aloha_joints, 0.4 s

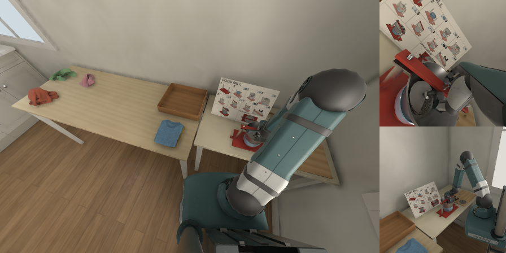R joints 35 32 132 -29 -12, 458 -269 149, 5 -18 -98, 90 -43 12, 12, tips 16 27 107, 18 65 107, 6 44 65. Torso joints 744. Base. Head 2 56. Camera 11 175 863, 55 2 -83, 3 -100 0
[0.611, 0.564, 2.312, -0.514, -0.205, 0.13, 0.016, 0.027, 0.107, 0.018, 0.065, 0.107, 0.006, 0.044, 0.065, 0.744, 0.000, 0.000, 0.000, 0.029, 0.984]

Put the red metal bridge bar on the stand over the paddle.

[0.610, 0.569, 2.310, -0.518, -0.204, 0.00, 0.017, 0.029, 0.106, 0.018, 0.060, 0.106, 0.006, 0.044, 0.065, 0.744, 0.000, 0.000, 0.000, 0.027, 0.984]
